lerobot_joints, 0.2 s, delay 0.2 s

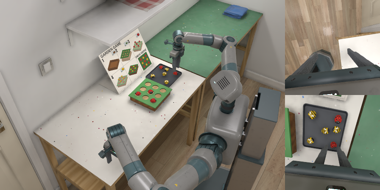R joints 109 81 -97 107 -83 100 -142, 475 -539 68, 0 1 -100, -20 -98 -1, 40. L joints -24 115 40 119 117 -90 -61, 446 410 173, 0 0 -100, 97 -24 0, 128. Torso joints 503. Base. Camera 26 1073 1390, 29 -66 -69, -92 -39 -2
{"right_j1.pos": 109.1, "right_j2.pos": 81.5, "right_j3.pos": -97.3, "right_j4.pos": 107.4, "right_j5.pos": -83.4, "right_j6.pos": 99.9, "right_j7.pos": -141.9, "right_grip.pos": 32, "left_j1.pos": -23.9, "left_j2.pos": 115.4, "left_j3.pos": 40.3, "left_j4.pos": 118.7, "left_j5.pos": 116.7, "left_j6.pos": -90.3, "left_j7.pos": -61.1, "left_grip.pos": 100, "t1.pos": 503.2, "forward.pos": 0.0, "left.pos": 0.0, "turn_left.pos": 0.0}

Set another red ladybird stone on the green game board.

{"right_j1.pos": 108.9, "right_j2.pos": 81.5, "right_j3.pos": -97.3, "right_j4.pos": 107.3, "right_j5.pos": -83.9, "right_j6.pos": 100.0, "right_j7.pos": -142.1, "right_grip.pos": 32, "left_j1.pos": -23.8, "left_j2.pos": 115.4, "left_j3.pos": 40.3, "left_j4.pos": 118.7, "left_j5.pos": 116.7, "left_j6.pos": -90.3, "left_j7.pos": -61.1, "left_grip.pos": 100, "t1.pos": 503.2, "forward.pos": -0.1, "left.pos": 0.0, "turn_left.pos": 0.0}
